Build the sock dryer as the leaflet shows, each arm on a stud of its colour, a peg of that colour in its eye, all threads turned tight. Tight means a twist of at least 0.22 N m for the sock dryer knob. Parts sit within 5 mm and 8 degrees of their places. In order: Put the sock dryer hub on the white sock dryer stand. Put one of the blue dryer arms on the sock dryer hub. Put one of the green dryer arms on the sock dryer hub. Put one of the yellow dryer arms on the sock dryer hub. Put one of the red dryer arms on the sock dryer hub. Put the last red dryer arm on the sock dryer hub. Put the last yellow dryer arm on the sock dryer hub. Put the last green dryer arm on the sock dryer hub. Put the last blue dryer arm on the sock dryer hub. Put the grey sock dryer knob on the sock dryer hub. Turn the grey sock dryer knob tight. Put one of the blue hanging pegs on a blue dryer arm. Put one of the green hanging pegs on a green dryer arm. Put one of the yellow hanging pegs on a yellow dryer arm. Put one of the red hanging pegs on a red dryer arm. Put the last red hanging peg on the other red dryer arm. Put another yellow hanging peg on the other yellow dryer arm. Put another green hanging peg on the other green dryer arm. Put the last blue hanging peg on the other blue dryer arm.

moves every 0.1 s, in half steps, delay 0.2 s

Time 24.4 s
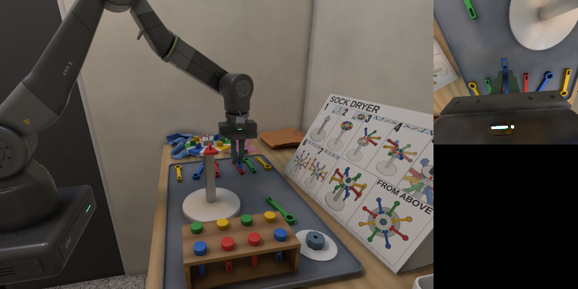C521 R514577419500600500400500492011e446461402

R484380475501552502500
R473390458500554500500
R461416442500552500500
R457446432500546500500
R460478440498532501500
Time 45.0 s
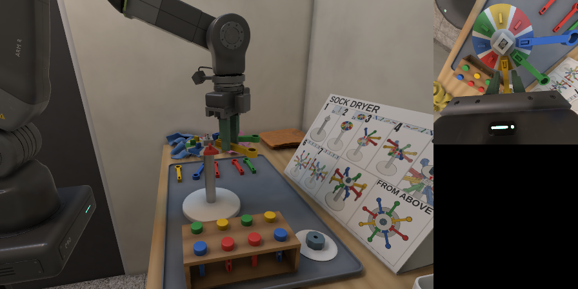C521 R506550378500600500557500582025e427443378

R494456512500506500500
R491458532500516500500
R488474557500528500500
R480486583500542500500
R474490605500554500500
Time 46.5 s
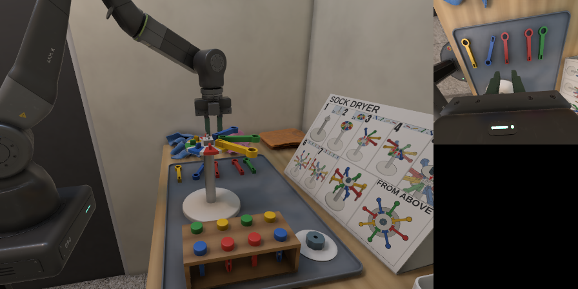C521 R496567432500600499599500512025e428449403

R497572510
R498546504
R500524500502500499500
hold
hold
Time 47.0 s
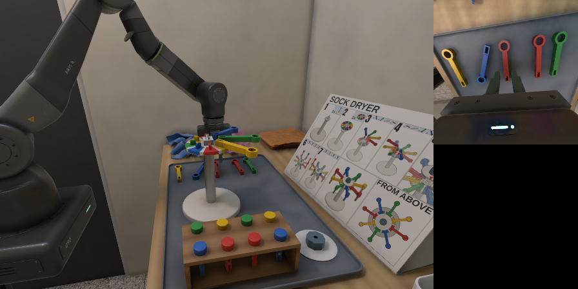C521 R496588436500600500599500512025e438460412

R498498497
hold
R500502497
R500510497
R500522497
R499532498
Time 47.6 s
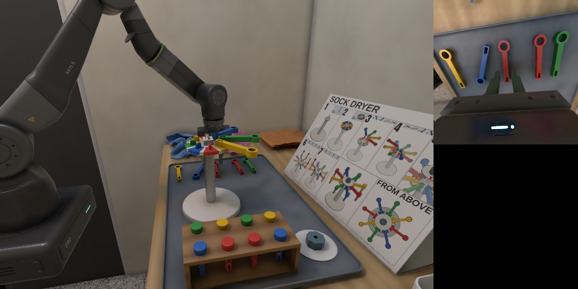C521 R496589435500600500599500512025e439460413

R499532498
R499526498
R499516498
hold
hold
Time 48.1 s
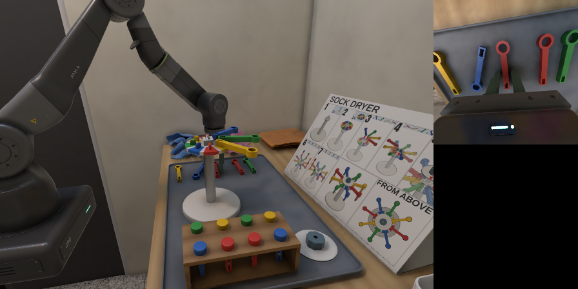C521 R496596435500600500599500512025e442465415

R498498497500500500475
hold
hold
hold
hold
hold
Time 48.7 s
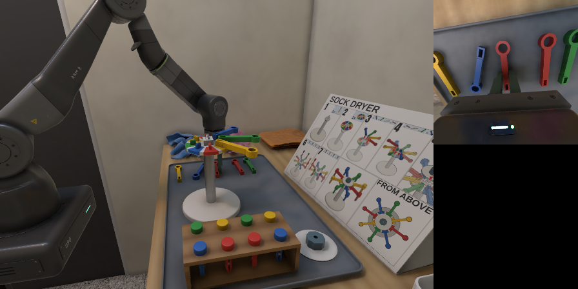C521 R496597435500600500599500512011e443465416

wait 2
R499484498
R499468498500502500500
R498444494500512500500
R499426488500524500500
R498412477502550499500
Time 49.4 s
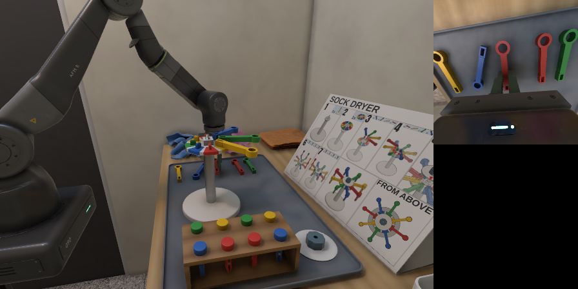C521 R496593435500600500599500510011e441463415

R496404468500574500500
R495398464501588502500
R497394462501594502500
R496392461500596500500
R496392461500596500500
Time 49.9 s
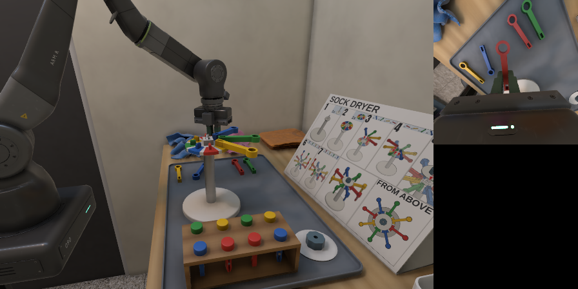C521 R496568428500600501588500452011e431451404

R495400456500596500500
R497412450501596502500
R497428442500596503500
R498444434498596501500
R500462423500596500500
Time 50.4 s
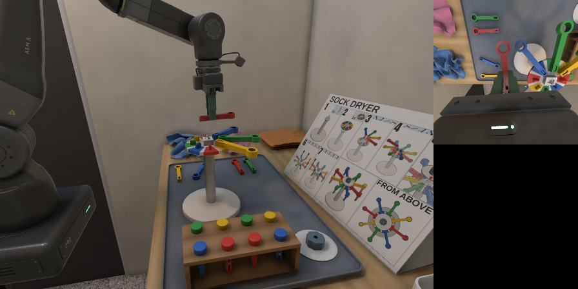C521 R495542416500600501517501401011e418441391

R498480411500596500500
R500498403500596500500
R500512397500596500500
R501518394500592500500
R500520400498586501500
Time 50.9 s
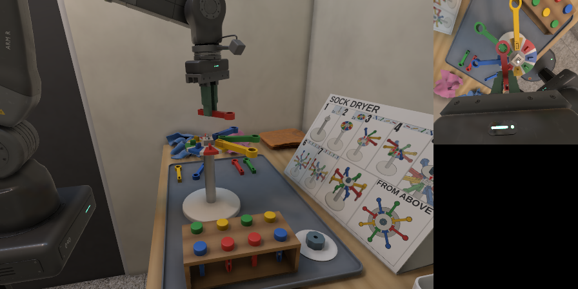C521 R495536394500600501433500425011e412438381

R499522418497570500500
R498522441499550498500
R498524467500528500500
R499524486500512500500
R500516497
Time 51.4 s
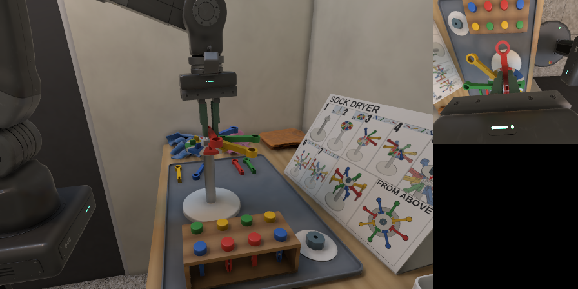C521 R496541372500600501402500480011e414438375

R498504501
hold
hold
hold
hold
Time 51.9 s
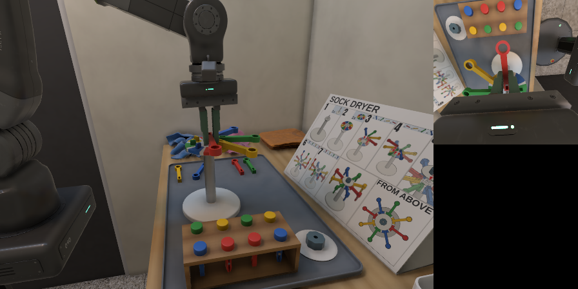C521 R496544371500600500401500483011e416438375

hold
R498500501
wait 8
R497508500500502500500
R497518500497502500500
R498522501
R498518501
R497516500
R497514500
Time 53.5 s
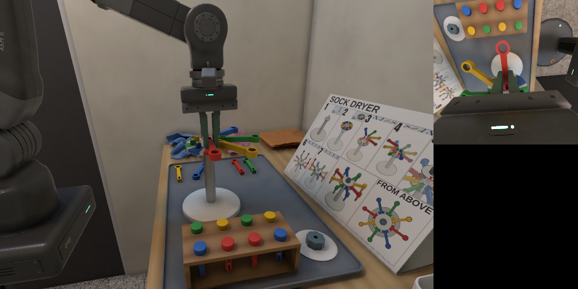C521 R496548372500600499401500484011e418439375

hold
hold
hold
R499500498500500500514
hold
hold
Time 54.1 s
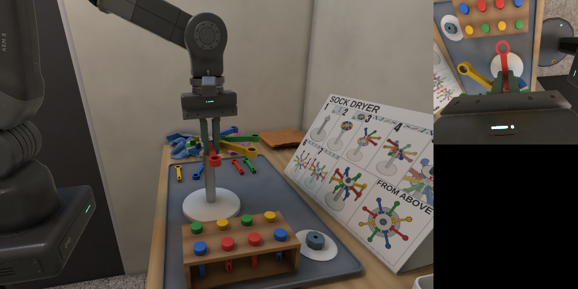C521 R496550372500600499401500484011e419440376

hold
hold
R498500501
R498492501
R497478500
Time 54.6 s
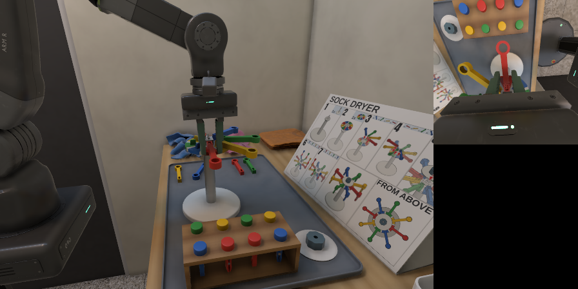C521 R496551371500600500401500484025e419440376

R499464506
R504452519
R510454547
R519464578
R525474604500498500500
